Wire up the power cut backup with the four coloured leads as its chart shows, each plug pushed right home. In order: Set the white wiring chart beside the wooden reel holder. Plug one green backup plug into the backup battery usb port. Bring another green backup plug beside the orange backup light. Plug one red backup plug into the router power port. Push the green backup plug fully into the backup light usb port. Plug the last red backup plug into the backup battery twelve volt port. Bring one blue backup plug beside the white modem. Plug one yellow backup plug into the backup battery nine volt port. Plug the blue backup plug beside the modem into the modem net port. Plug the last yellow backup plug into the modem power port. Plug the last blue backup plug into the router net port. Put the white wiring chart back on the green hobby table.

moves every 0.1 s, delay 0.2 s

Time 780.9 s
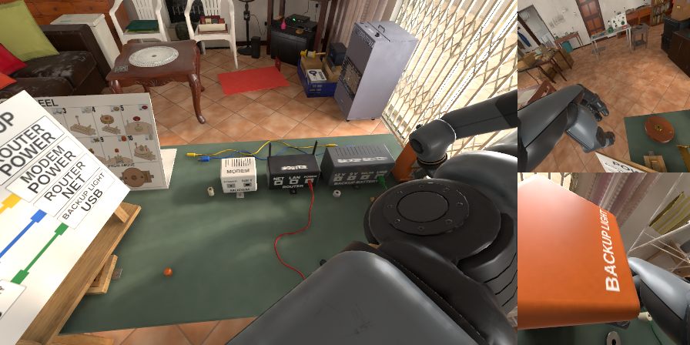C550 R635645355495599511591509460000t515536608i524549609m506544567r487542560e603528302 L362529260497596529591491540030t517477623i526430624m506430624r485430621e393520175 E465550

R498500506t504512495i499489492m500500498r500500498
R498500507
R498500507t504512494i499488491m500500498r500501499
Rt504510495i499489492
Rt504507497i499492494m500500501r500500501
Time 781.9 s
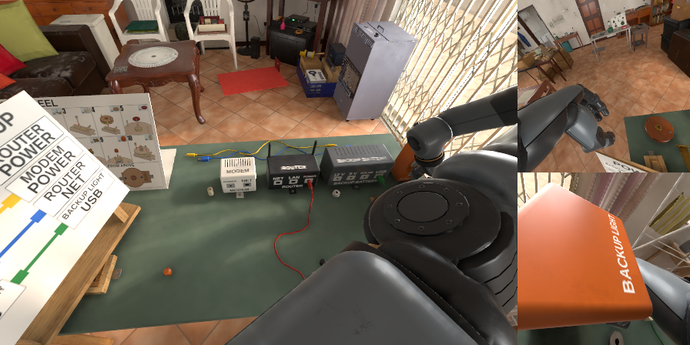C550 R634644357495599510591508460000t514537608i524550610m506544568r487542561e603529304 L362529259497595530591491540030t517477623i526430624m506430624r485430621e393520175 E465550

R494500517
R494501516
hold
R497501511
R499501505t503505497i499491494
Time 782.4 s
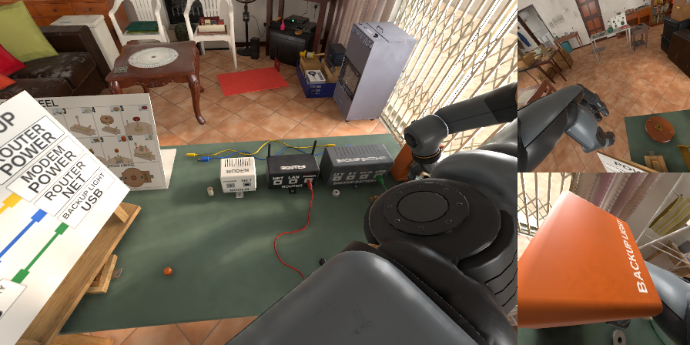C550 R634644360496599509591508459000t514537608i524551610m506544570r487541562e602531307 L362529259497595530591491540030t517477623i526430624m506430624r485430621e393520176 E465550

R499501503
R499500503t504507496i499490493
R499500503
R499500503 L500500502
Rt504509495i499489492m500500499r500500499
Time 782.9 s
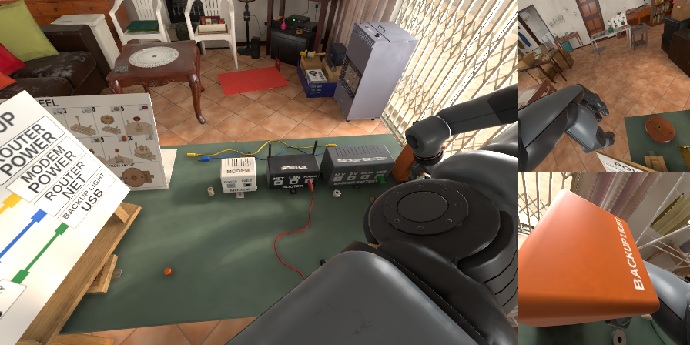C550 R634644358495599510591509459000t515537608i524551610m506544570r487541562e602530305 L362529259497595530591491540030t517477623i526430624m506430624r485430621e393520175 E465550

R500500500 L500501503
R501500496t504510495i499488492
R501500494i499487491m500500499 L500500501
R501500494t504511494m500500498r500500499
Rt504512494
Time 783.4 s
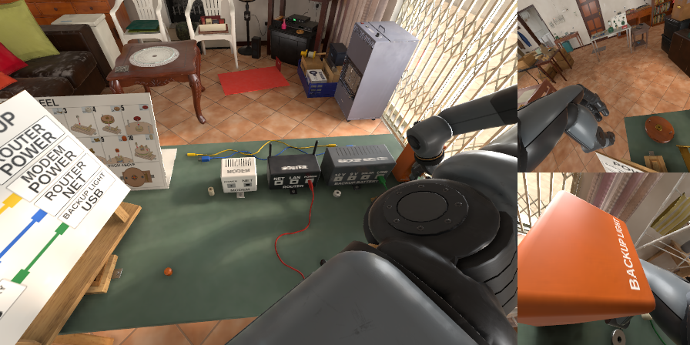C550 R634644357495599511591509460000t515537608i524550610m506544570r487541562e603529303 L362529260497596529591491540030t517477623i526430624m506430624r485430621e393520175 E465550

Rt504513493i499486490r500500499 L500500499
Rt504514493
R502500495t503512494i499489491
R502500494t503504497i500499496m500500503r500500503
R502491491t502496500i501510499m500500506r500499505
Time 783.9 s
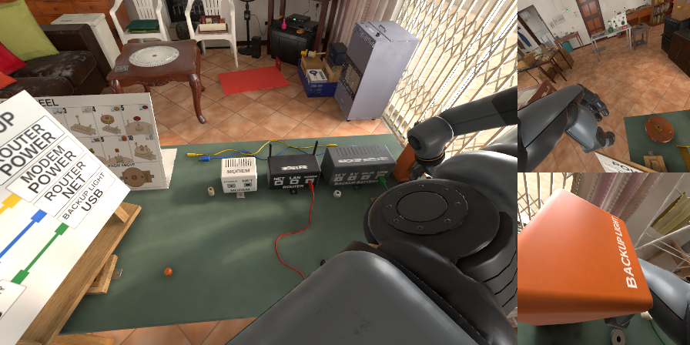C550 R634644357495599511591509460000t515536608i524550610m506544568r487541560e603529303 L362529260497596529591491540030t517477623i526430624m506430624r485430621e393519175 E465550

R502477488t501494500i501512500m500500506r500499505
R498466487501503500500t500493501i501512501m500500504r500500504e509485469 L500499497
R493463485501507500500i501506500r500500502e509486465 L500500497
R486469481501511499500i500502500
R479477477501515498500 L499500500
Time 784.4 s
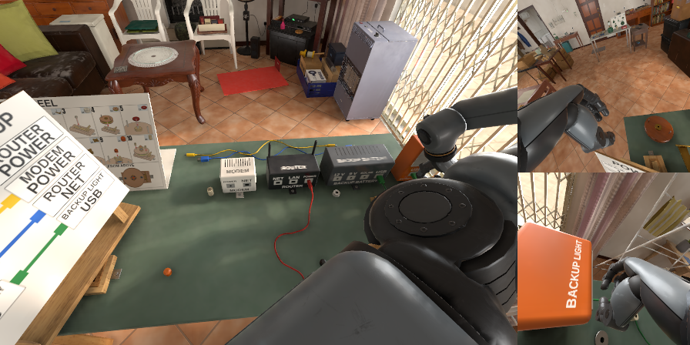C550 R633632352496599512589509455006t517530608i525563609m506543574r487540567e606523292 L362529260497596529591491540030t517477623i526430624m506430624r485430621e393520175 E465550

R475486474501518498500 L499500500
R473492473500518499500
R472496472500518499500
R473498471501519498500e501498491
R472499471501519498500e501499492 L501500501
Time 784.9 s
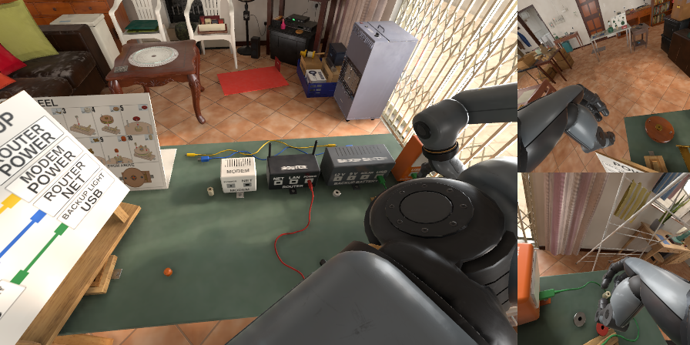C550 R621624338503599515572508431007t517530608i525563609m506543575r487540567e606518282 L362529259497596529591491540030t517477623i526430624m506430624r485430621e393520175 E465550

R472499471500519498500e500499494
R472500472500519498500e500499496
R472500472500519498500e500499496
R472500472499518498500e500498498
R472500472499518498500e501500497
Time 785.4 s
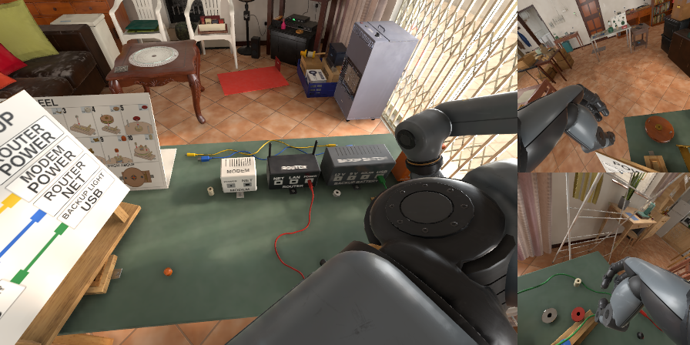C550 R606624323512598514544508410007t517530608i525563609m506543575r487540567e606517278 L362529260497596529591491540030t517477623i526430624m506430624r485430621e393520175 E465550

R472500472500518498500
R472500472500519498500
R472500473499519498500
R472500473499518498500
R473501473499518498500e501502497
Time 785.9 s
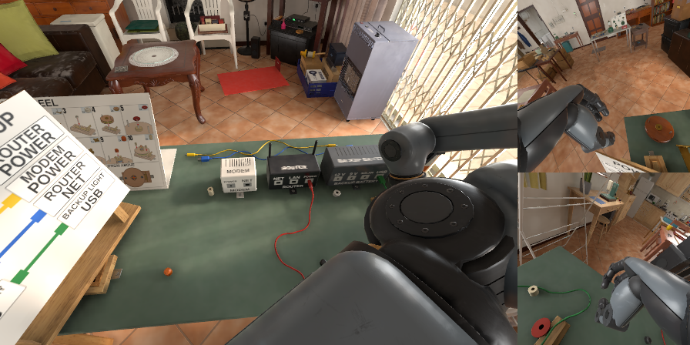C550 R590624308521597509511506401007t517530608i525563609m506543575r487540567e606517277 L362529260497596529591491540030t517477623i526430624m506430624r485430621e393520175 E465550

R473502473499519499500e501502497
R473503473499518499500e501502499 L500499500
R473504473499518498500e501501502
R474509474498518498500e501503507
R475514476498519499500
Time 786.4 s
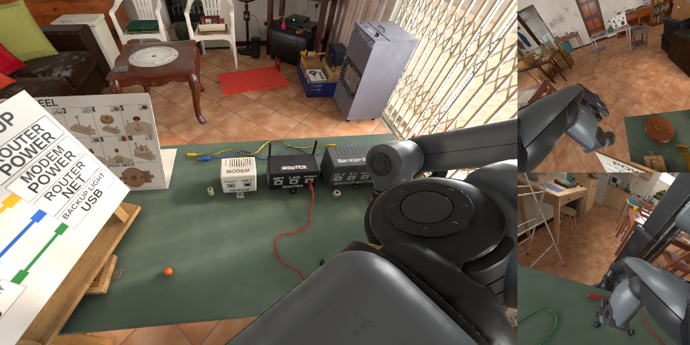C550 R575626294526597500478506403007t517530608i525563609m506543575r487540567e607517277 L362529260497595530591491540030t517477623i526430624m506430624r485430621e393520175 E465550

R481522482499517499500
R488529488499514499500
R494525494499509500500
R498511498500504500500
hold
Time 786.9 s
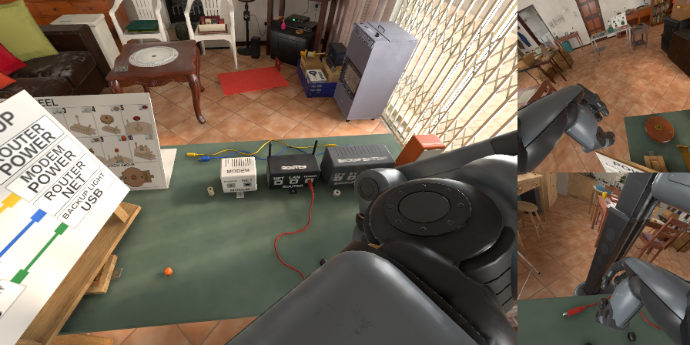C550 R566637285527596490452504412007t517530608i525563609m506543575r487540567e606522289 L362529260497596529591491540030t517477623i526430624m506430624r485430621e393520175 E465550

hold
R500500499
hold
R505506501499498501500t500497500i500502500
R512515501500494501500
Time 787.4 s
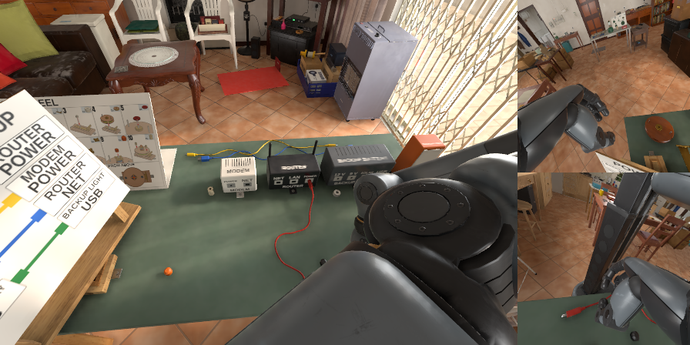C550 R566638284527596490452505413007t517530608i525563609m506543575r487540567e606522289 L362529260497595530591491540030t517477623i526430624m506430624r485430621e393520175 E465550

R515522500500491500500i500502500
R514525499500490500500
R511525499500491500500
R508522500500494500500
R505519500500496500500
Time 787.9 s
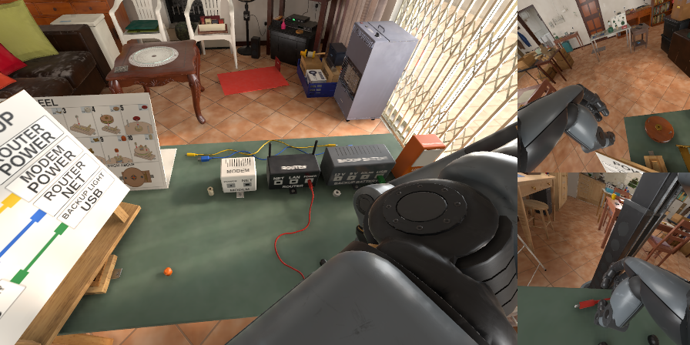C550 R573649284528596494465504406011t517527608i526565609m506543575r487540567e604528300 L362529260497596529591491540030t517477623i526430624m506430624r485430621e393520175 E465550

R502516500
R500510500
R500506500
hold
hold
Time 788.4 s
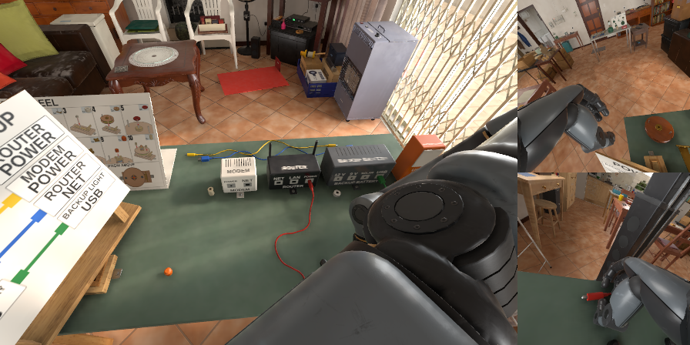C550 R574655285528596495468504405010t519527606i526565608m506543575r487540567e603532306 L362529260497595530591491540030t517477623i526430624m506430624r485430621e393520176 E465550

Rt498499502
Rt499504501i500496501
hold
hold
R501506500i500496501
Ri500496501
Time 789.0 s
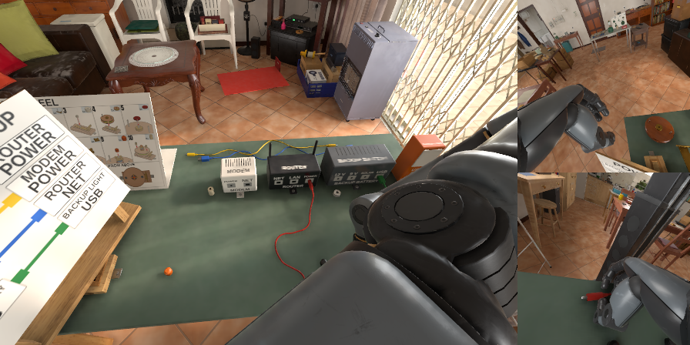C550 R574655285528596495468504405008t519528606i525562608m506543575r487540567e603532306 L362529260497595530591491540030t517477623i526430624m506430624r485430621e393520176 E465550

Rt499499502i500496501
Ri500496501
Ri500496501
Ri500496500
Ri500496500
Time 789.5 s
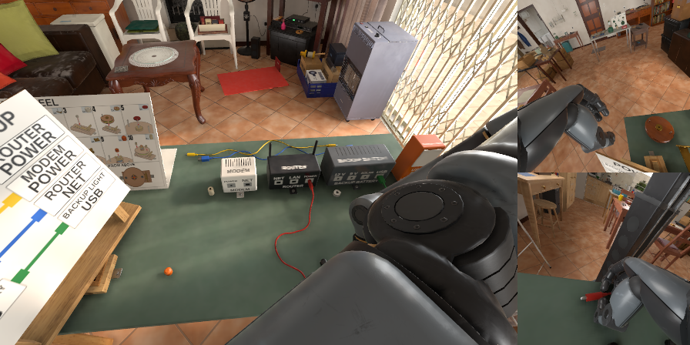C550 R574655284528596495468504405005t519529606i525557608m506543575r487540567e603532306 L362529260497595530591491540030t517477623i526430624m506430624r485430621e393520176 E465550

Ri500496501
Ri500497501
Rt499504500i500498499r500500499
Rt500513496i499490493m500500498r500500497
Rt502521491i499484487m500500497
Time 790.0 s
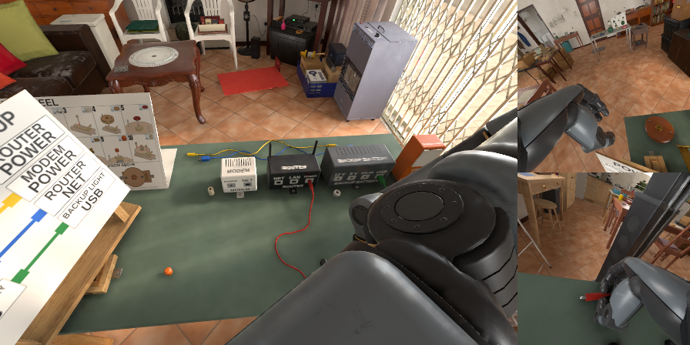C550 R574655285528596495468504405002t519529606i524553608m506543575r487540567e603532306 L362529260497595530591491540030t517477623i526430624m506430624r485430621e393520176 E465550

Rt502521491i499484488m500500497r500500497
Rt503520492i499483488m500500497r500500497
Rm500500497r500500497
R501500501t503516494i499485490m500500497r500500497
R501495502t503514495i499486491m500500497r500500497
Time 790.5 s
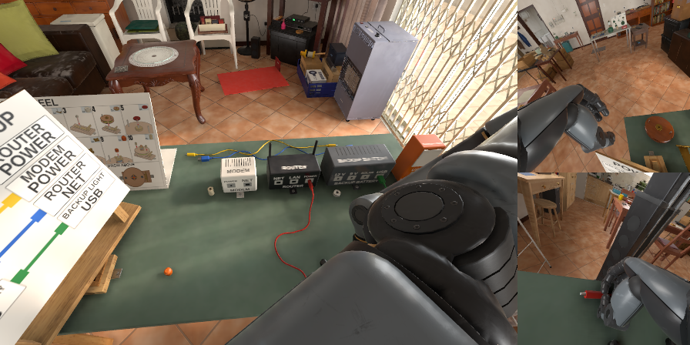C550 R574655285528596495468504405000t517536604i524549606m506544570r487540562e603532306 L362529260497595530591491540030t517477623i526430624m506430624r485430621e393520176 E465550

R500489504t503512496i499487493m500500497r500501498
R499484505t503510497i499489494m500501498
R499481508t503508498i499491495r500501499
R499477510t503506498i500493496e503484484
R499476512t502504499i499495497m500500501r500500501
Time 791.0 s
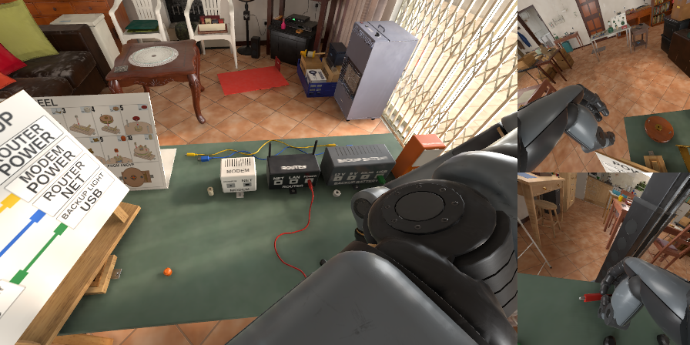C550 R574649287528596495468504405000t516536607i524549609m506544566r487541559e604528300 L362529260497596529591491540030t517477623i526430624m506430624r485430621e393520175 E465550

R499476513m500500502r500500502
R500482511m500499503r500500503
Rm500499503r500500503
hold
hold
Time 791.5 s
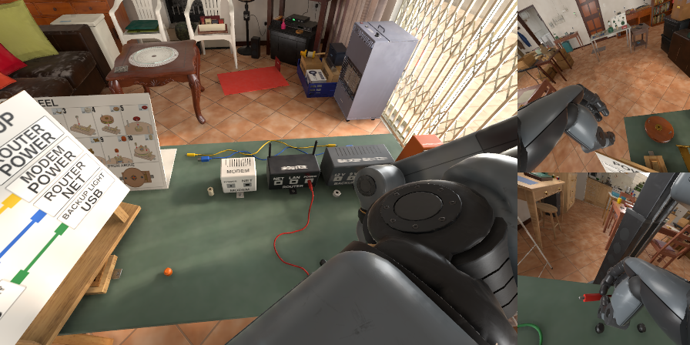C550 R574639292528596495468504405000t516536607i524549609m506544569r487541561e605522293 L362529260497596529591491540030t517477623i526430624m506430624r485430621e393520175 E465550

hold
hold
R499500500
R499500501
hold
hold
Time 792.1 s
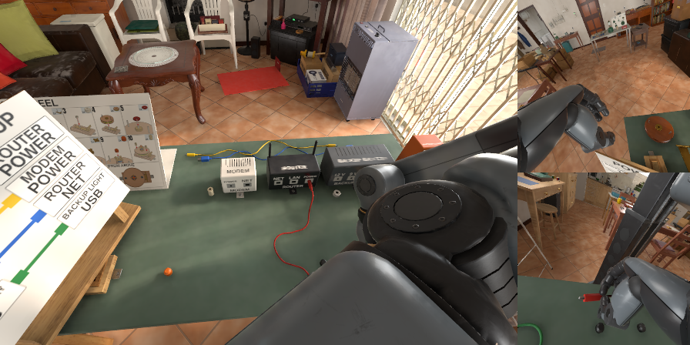C550 R574639292528596495468504405000t516535607i524549609m506543570r487541562e605522293 L362529260497596529591491540030t517477623i526430624m506430624r485430621e393520175 E465550

hold
R500496511500497500500
R499493521500493500500
R499493521500488501500
R500495516500483501500
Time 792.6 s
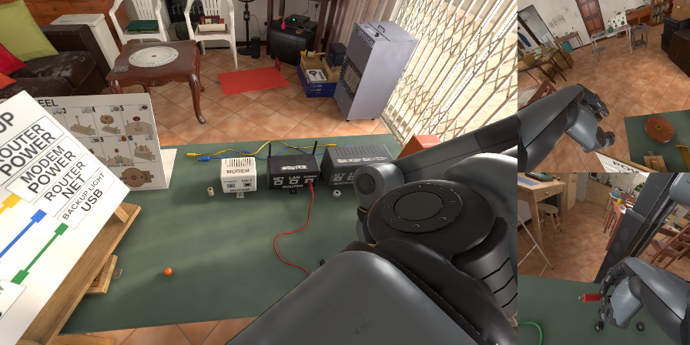C550 R573638296528596495471504404000t516535607i524549609m506543570r487541562e605522295 L362529260497595530591491540030t517477623i526430624m506430624r485430621e393520175 E465550

R500496513500482501500
R500496512499481501500
R500496512499481501500
R500497513500481501500
R500497513500482501500
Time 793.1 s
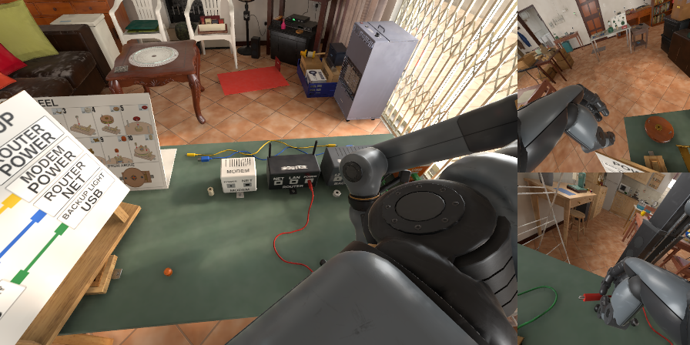C550 R573635304526596503502503400000t516535607i524549609m506543570r487541562e604524299 L362529260497595530591491540030t517477623i526430624m506430624r485430621e393520175 E465550

R500497513499482501500
R500498513499482501500
R500498513499482500500
R500499514499481500500
R500500514499481501500
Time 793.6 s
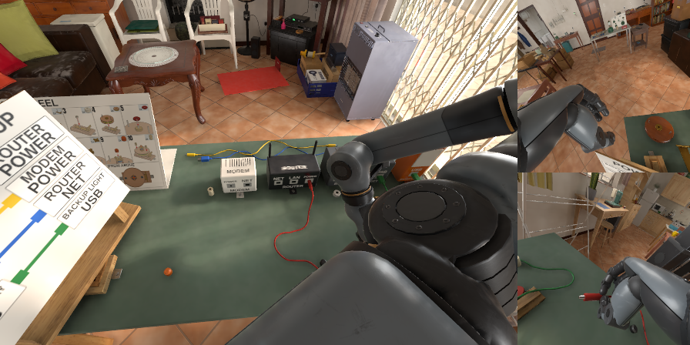C550 R573633312522597510535502406000t516535607i524549609m506543570r487541562e603526302 L362529260497596529591491540030t517477623i526430624m506430624r485430621e393520175 E465550

R500500513499482501500
R500501512499482500500
R500503513499481500500
R500506512499482500500
R500508510499482500500
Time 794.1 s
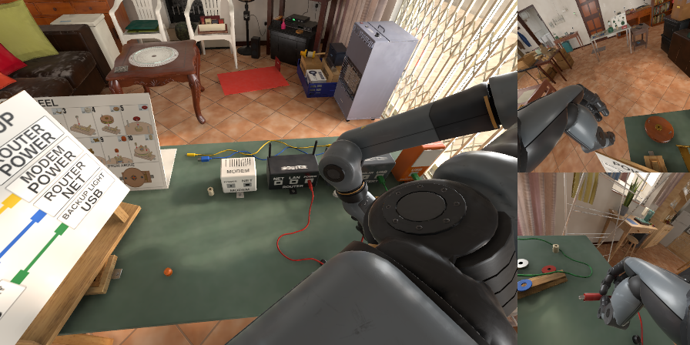C550 R573633319517598514565500424000t516535607i524549609m506543570r487541562e601528306 L362529260497595529591491540030t517477623i526430624m506430624r485430621e393520175 E465550

R500511509499482501500
R500515510499486501500
R500519512500490500500
R499518517500494500500
R498513520
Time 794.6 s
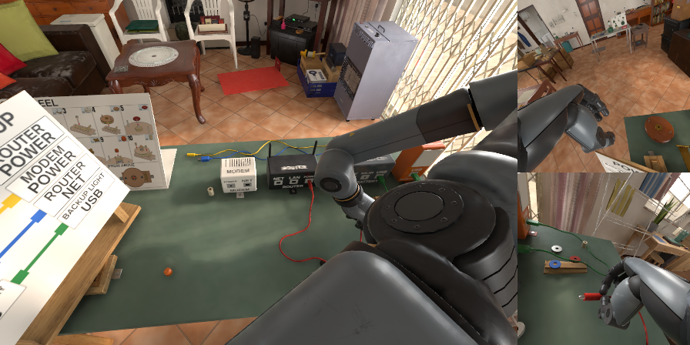C550 R573640325512598516585499447000t516535607i524549609m506543570r487541562e599532311 L362529260497595530591491540030t517477623i526430624m506430624r485430621e393520175 E465550

R498506514
hold
hold
hold
hold
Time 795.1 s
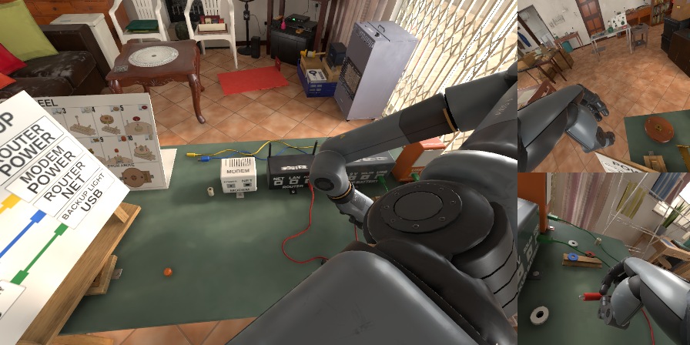C550 R572644331511598517587499450000t516535607i524549609m506543570r487541562e597535314 L362529260497596529591491540030t517477623i526430624m506430624r485430621e393520175 E465550

hold
R499501513
R498502526500499500500
R497502531500498500500
R497502529499498500500e490504511
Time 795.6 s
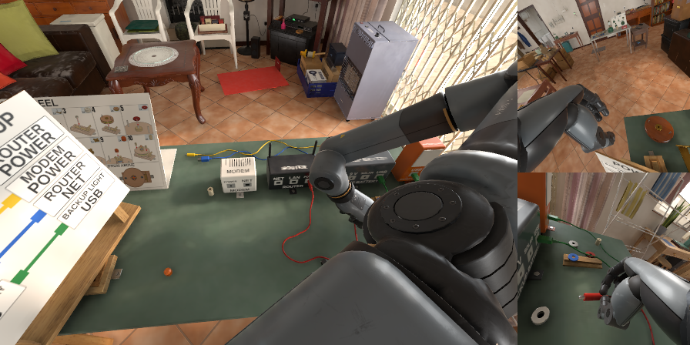C550 R572644335511598517587499450000t516535607i524549609m506543570r487541562e596536316 L362529260497595530591491540030t517477623i526430624m506430624r485430621e393520175 E465550

R498501523e493502508
R498500517501499500500
R500500508
hold
hold
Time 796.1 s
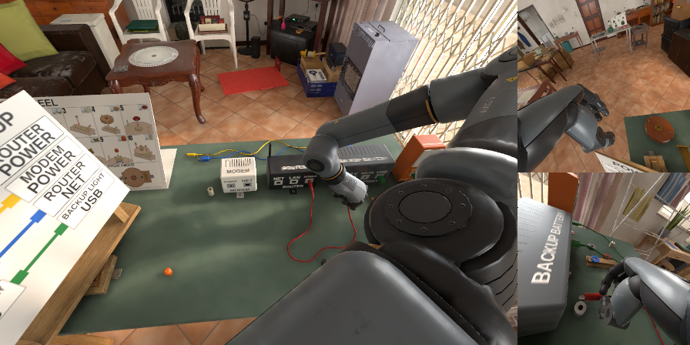C550 R571645347511598516588498452000t516535607i524549609m506543570r487541562e594537319 L362529260497596529591491540030t517477623i526430624m506430624r485430621e393520175 E465550

hold
R498499506
R497499513499500500500
R498499513
R499499509
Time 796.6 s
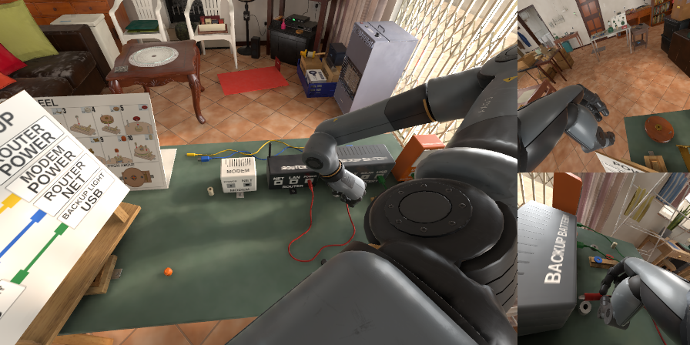C550 R571645350511598516588498452000t516535607i524549609m506543570r487541562e593538320 L362529260497595530591491540030t517477623i526430624m506430624r485430621e393520175 E465550

R500500508
R499500508
hold
hold
R500500504
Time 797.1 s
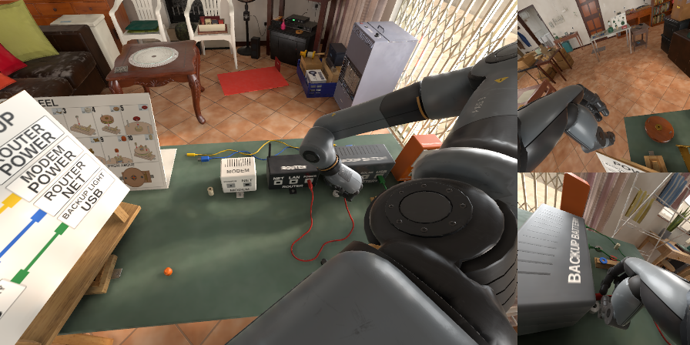C550 R570644354511598516588498452000t515536607i524549609m506543570r487541562e592539322 L362529260497595530591491540030t517477623i526430624m506430624r485430621e393520176 E465550

Rm500500501r500499501
R500500504
R499500507
R498500511
R497500514
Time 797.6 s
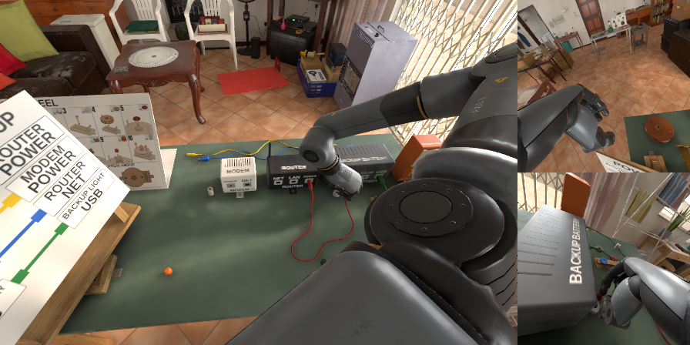C550 R570644354511598515588498452000t514536607i524550610m506543571r487540563e592539322 L362529260497595530591491540030t517477623i526430624m506430624r485430621e393520176 E465550

R497500515
R497500514t504504498i499492495
R498501510501500501500
R499501505t505505498i499490494m500500499r500500499
R499501500 L500501503
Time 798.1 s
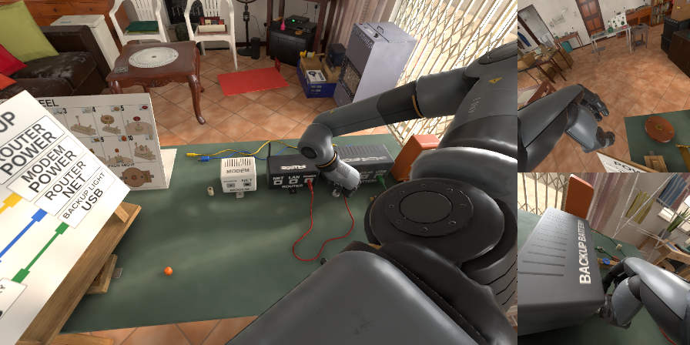C550 R570644357511598515588498452000t513537607i524551610m506543571r487540563e591540324 L362529260497595530591491540030t517477623i526430624m506430624r485430621e393520176 E465550

R500501499t505507497i499489493 L500500503
hold
Rt504509496i499489492r500501499
hold
Rt504510495i499488491m500501499
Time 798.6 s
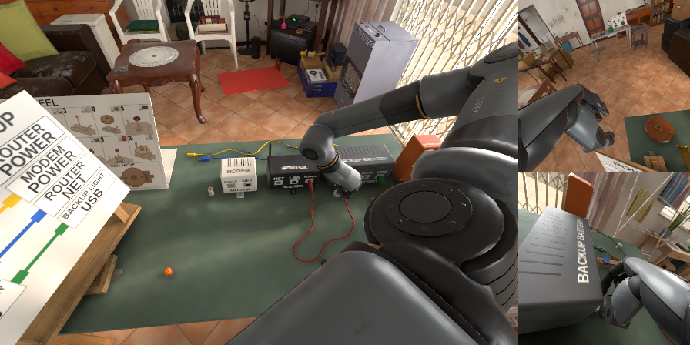C550 R570644356510598516588499452000t514537607i524551610m506543570r487541562e592539322 L362529260497595530591491540030t517477623i526430624m506430624r485430621e393520175 E465550

R500500497 L500501502
R501500493t504511494i499487490m500500499r500500499
R501500493
Rt504512494i499486490m500500499
Rt504511495i499488491
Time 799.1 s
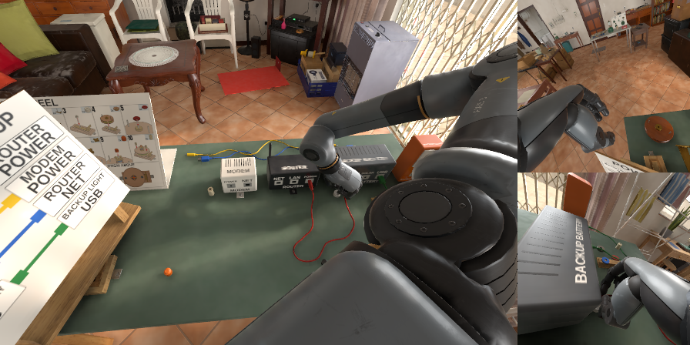C550 R570644354510598516588499452000t515537607i524550609m506544569r487541561e592539320 L362529260497596529591491540030t517477623i526430624m506430624r485430621e393520175 E465550

Rt503508496i499491493
Rt503507497i499492494
R500500495t503504498i500497496m500500502r500500502
R500498494t503498500i501506499m500500505r500499504
R501486492t501494501i501512500m500500506r500499505 L500499498
R500472490i501513500r500499504
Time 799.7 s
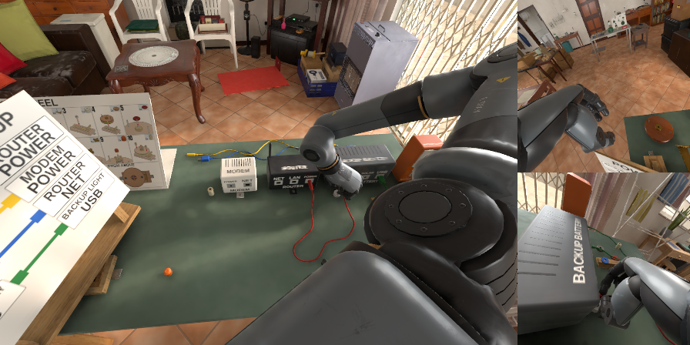C550 R570644354510598516588499452000t516536608i524550609m506544569r487541562e592538320 L362529260497596529591491540030t517477623i526430624m506430624r485430621e393520175 E465550

R495462489501497500500t500495500i501508501
R488459489501494500500t500498499m500500501 L500500499
R476461492501491500500
R466466494502489501500
R461469496502489501500
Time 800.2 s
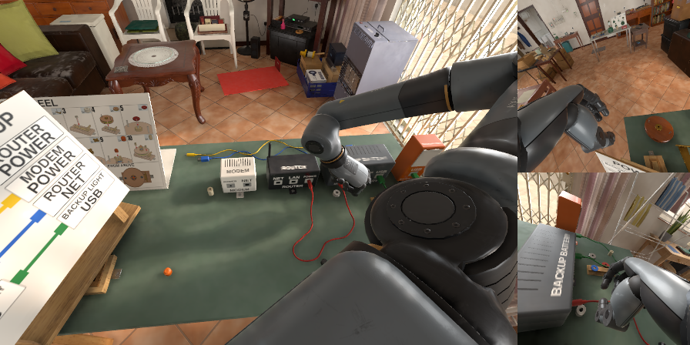C550 R566627349509598518591500457007t517530607i525563609m506544575r487540566e597531313 L362529260497596529591491540030t517477623i526430624m506430624r485430621e393520175 E465550

R459470497502488501500
R459470498502488501500
R460470497502488502500
R459470497501488502500
R459471497501488502500e481497517
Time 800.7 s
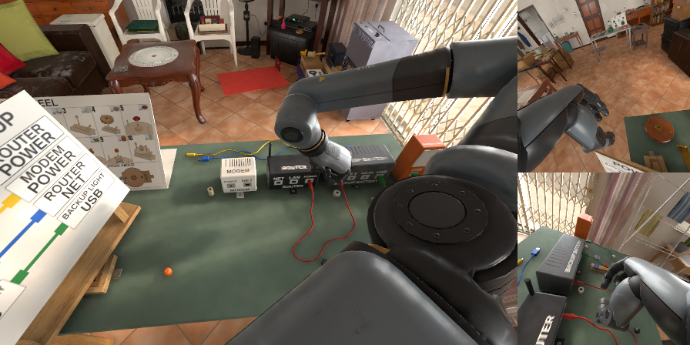C550 R545610347502597523598503478007t517530607i525563609m506544575r487540567e593530317 L362529260497596529591491540030t517477623i526430624m506430624r485430621e393520175 E465550

R460471498502488502500
R460470498502488502500
R460471497501488502500
R460470497501488502500
R461471498502489502500
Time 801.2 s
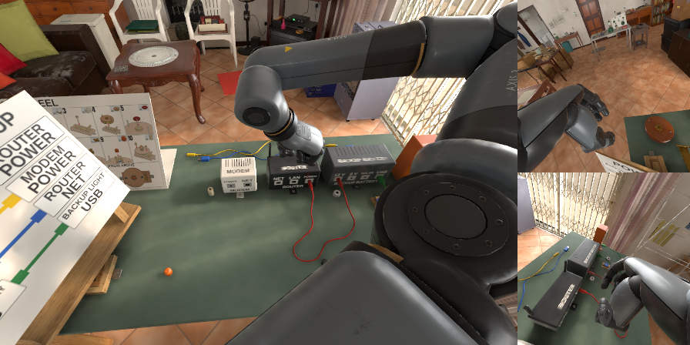C550 R522594346493596526600507501007t517530607i525563609m506544575r487540567e582529327 L362529260497596529591491540030t517477623i526430624m506430624r485430621e393520175 E465550

R466475498502490502500e476490510
R479485499e485490505
R493495500500498501500
hold
R502500500
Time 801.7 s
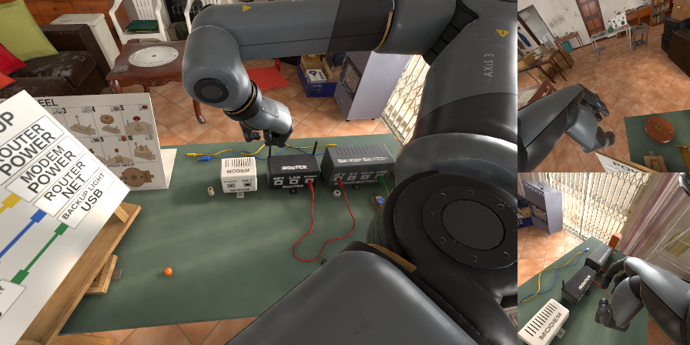C550 R506581345487596526598509517007t517530607i525563609m506544575r487540567e573526332 L362529260497596529591491540030t517477623i526430624m506430624r485430621e393520175 E465550

R501500500
hold
B500500498
B500500494
B500500487
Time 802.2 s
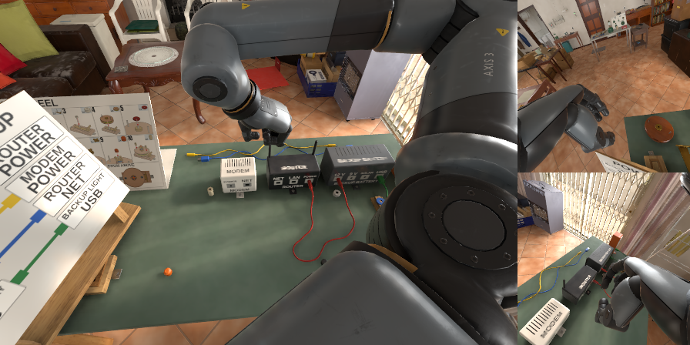C550 R506581345486596526598510517007t517530607i525563609m506544575r487540567e573526331 L362529260497596529591491540030t517477623i526430624m506430624r485430621e393520175 E465550

B500500478
B500500471
L501500502 B500500464
R501500500 B500500459
B500500453
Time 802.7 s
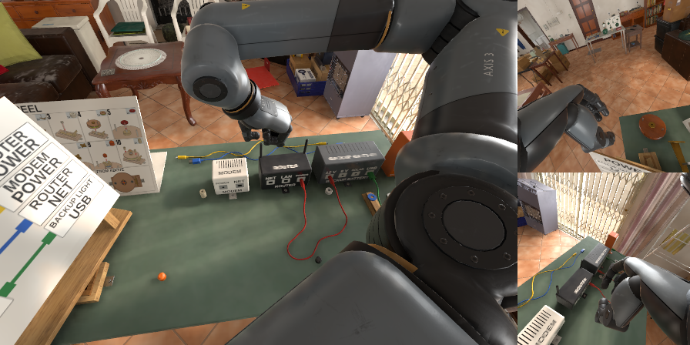C550 R506581345486596526598510517007t517530607i525563609m506544575r487540567e574526331 L362529260497595530591491540030t517477623i526430624m506430624r485430621e392520177 E465550

R501500500 B500500448
B500500442
R501500500 B500500437
B500500432
R501500500 B500500428
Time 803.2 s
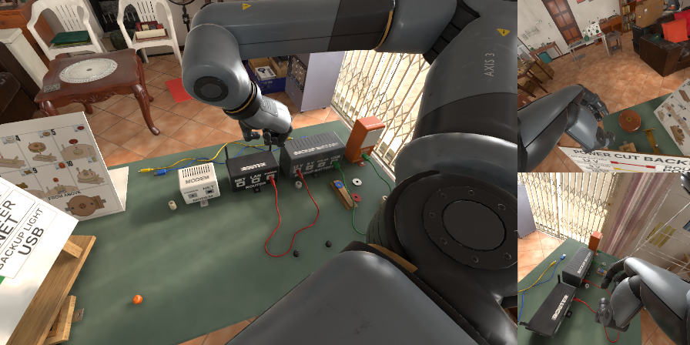C550 R506581345486596526598510517007t517530607i525563609m506544575r487540567e576526330 L362529260497595530591491540030t517477623i526430624m506430624r485430621e392520178 E465550

L501499501 B500500424
B500500421
B500500418
R501500500 B500500417
B500500415
